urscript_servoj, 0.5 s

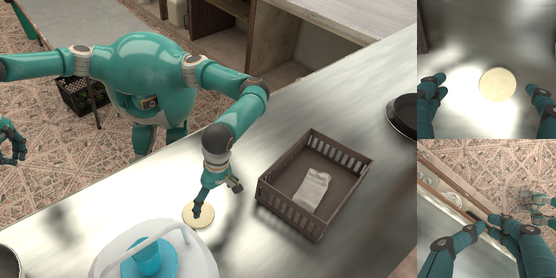R joints 128 63 -73 75 105 -107 -135, 573 -220 139, -1 0 -100, -100 3 1, 3, tips 0 -10 145, 12 10 147, -12 9 147. L joints 121 76 -77 69 -79 102 -18, 593 375 96, 2 0 -100, 78 -63 1, 120, tips 0 69 145, 12 -68 147, -12 -68 147. Torso joints 385. Camera 1063 427 816, -69 -11 -71, -15 99 0
servoj([2.2290, 1.1053, -1.2793, 1.3073, 1.8321, -1.8747, -2.3583]) # right
rq_move(249) # right
set_thumb([0.000, -0.010, 0.145]) # right
set_index([0.012, 0.010, 0.147]) # right
set_middle([-0.012, 0.009, 0.147]) # right
servoj([2.1143, 1.3274, -1.3451, 1.2015, -1.3819, 1.7750, -0.3075]) # left
rq_move(13) # left
set_thumb([0.000, 0.069, 0.145]) # left
set_index([0.012, -0.068, 0.147]) # left
set_middle([-0.012, -0.068, 0.147]) # left
set_torso([0.385])

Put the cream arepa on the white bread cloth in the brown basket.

set_thumb([0.000, -0.010, 0.146]) # right
servoj([2.0511, 1.2782, -1.3435, 1.2839, -1.3711, 1.7012, -0.2033]) # left
rq_move(12) # left
set_index([0.012, -0.068, 0.146]) # left
